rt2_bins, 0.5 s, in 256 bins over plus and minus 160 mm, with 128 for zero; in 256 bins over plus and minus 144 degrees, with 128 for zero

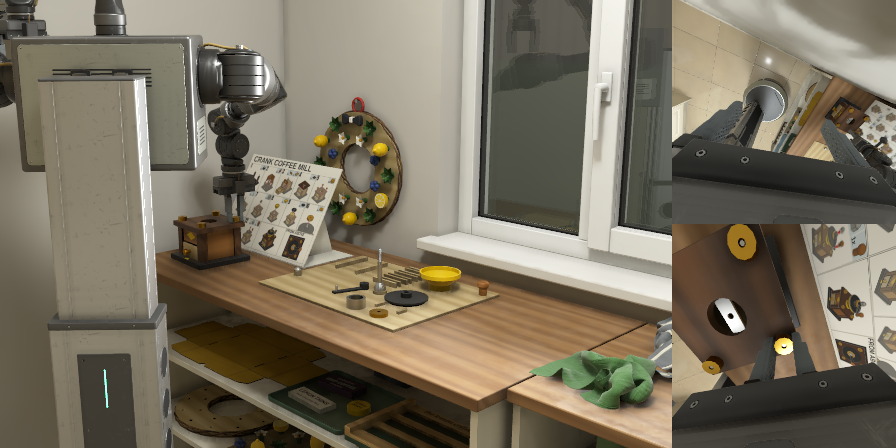R 640 -176 130, 0 0 -100, 52 -86 0, 23. L 409 307 563, -1 0 -100, 79 -61 -1, 110. Base. Camera -1752 -443 666, 97 -1 -23, -1 -100 -1

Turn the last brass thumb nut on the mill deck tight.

0 128 128 128 128 128 73 217 128 128 128 128 128 128 0 128 128 128
